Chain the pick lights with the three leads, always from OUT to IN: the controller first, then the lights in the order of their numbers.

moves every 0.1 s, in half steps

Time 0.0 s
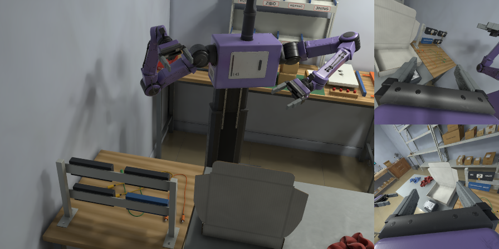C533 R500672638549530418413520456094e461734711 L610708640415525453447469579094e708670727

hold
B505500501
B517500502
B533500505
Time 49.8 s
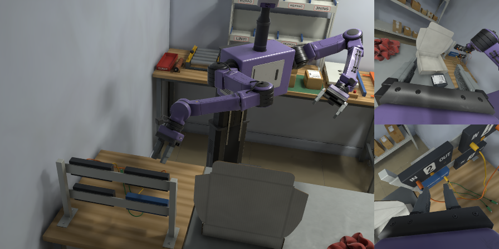C533 R480738561460577451423500564034e583687610 L655709622438525426422469555094e716670739

R467498549508552494500
R467502549506552493500e493518494
R466506551506550493500
R465508553504550491500
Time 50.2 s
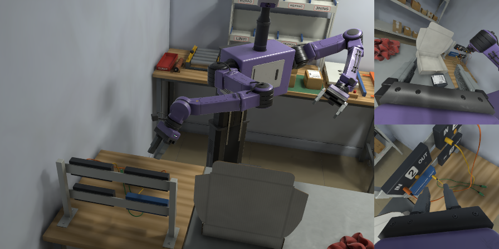C533 R475738568451581466443500582034e582688609 L655708622438525426422469555094e716670739

R465512553504550491500
R465514553504552491500
R465518553504552493500
R463522554502552492500
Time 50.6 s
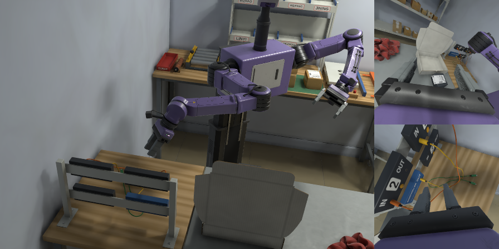C533 R469740576448584482468500595034e579691607 L655709622438525426422469555094e716670739

R465524555502550492500
R465526555501550490500
R465530553501550490500
R465532553501550490500
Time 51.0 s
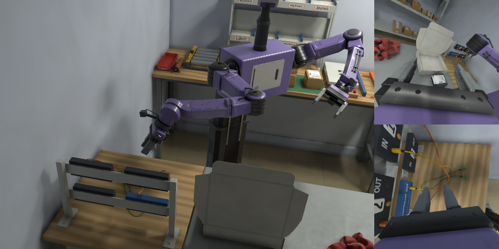C533 R464744585450586497494501600034e574694604 L655709622438525426422469555094e716670739

R465536553500550492500
R465540553500550492500
R467544554498550491500
R465546553498550491500
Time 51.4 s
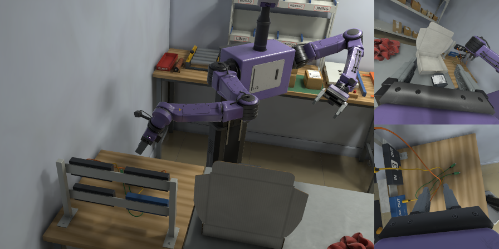C533 R459750593455589510521500598034e566698601 L655709622438525426422469555094e716670739

R466548551498550491500
R467552549498552493500
R467554549496552493500
R467558547496552493500
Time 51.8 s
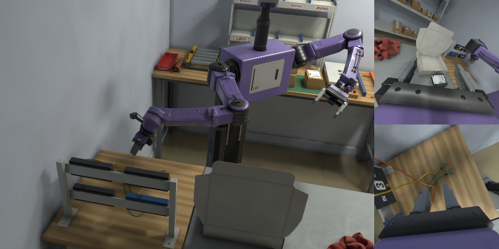C533 R454757600462590519544500590034e557703599 L655708622438525426422469555094e716670739

R467562547496550493500
R466566545496550493500
R466570545493550494500
R464574542493550494500
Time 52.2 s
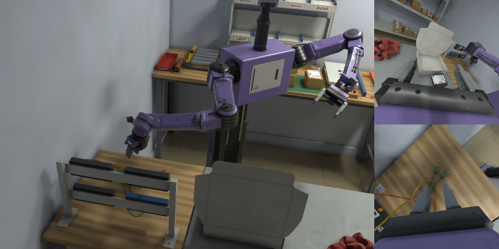C533 R448768608473592527569500572034e546708598 L655709622438525426422469555094e716670739

R465578540493550496500
R461584539493550496500
R459588537493550496500
R458588534493548496500
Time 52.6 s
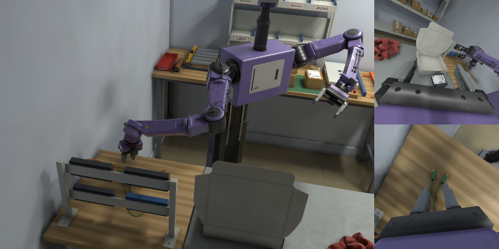C533 R443779613481594529584500554034e534714600 L655709622438525426422469555094e716670739

R459584529494542498500
R465570522494534498500
R473554516496524499500
R481534508
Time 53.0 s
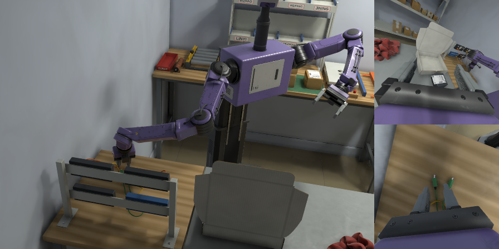C533 R436793618490595530595500532034e523720604 L655708622438525426422469555094e716670739

R491518504498506499500
R496506501
hold
hold
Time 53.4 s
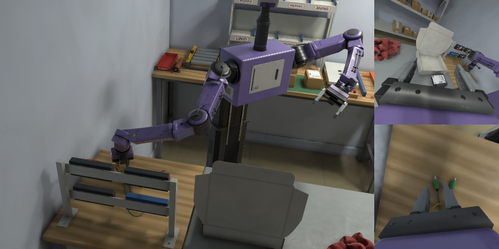C533 R435795618491595529596500529034e521721605 L655708622438525426422469555094e716670739

R497518505500508500492
R494538509502512501500
R493554511502514501500
R496556509
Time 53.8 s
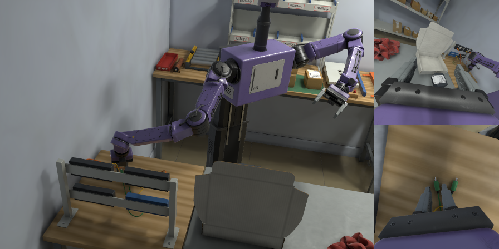C533 R434799619493595530597500525026e519723607 L655709622438525426422469555094e716670739

R497544505
R499530502
hold
hold
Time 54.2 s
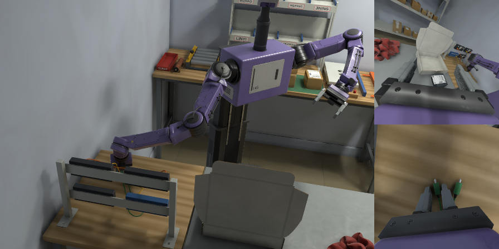C533 R434805620493595531597500523026e517726609 L655708622438525426422469555094e716670739

hold
hold
R499500502500500500473
hold
